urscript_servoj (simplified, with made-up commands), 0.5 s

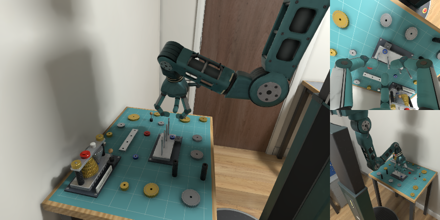R joints 5 0 110 -41 -105 -104, 366 -95 122, 0 0 -100, 7 100 0, 31, tips 0 -27 138, 19 11 136, -20 11 136. Torso joints 805. Base. Camera 287 497 461, 16 -87 -47, -98 -20 3
servoj([0.0864, -0.0028, 1.9188, -0.7236, -1.8242, -1.8095])
rq_move(201)
set_thumb([0.000, -0.027, 0.138])
set_index([0.019, 0.011, 0.136])
set_middle([-0.020, 0.011, 0.136])
set_torso([0.805])
set_base([0.000, 0.000, 0.0000])

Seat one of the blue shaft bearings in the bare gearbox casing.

servoj([0.0889, 0.0201, 1.6636, -0.6998, -1.7734, -1.5042])
rq_move(203)
set_thumb([0.000, -0.023, 0.137])
set_index([0.020, 0.012, 0.136])
set_middle([-0.020, 0.012, 0.137])
set_base([0.000, 0.000, -0.0002])
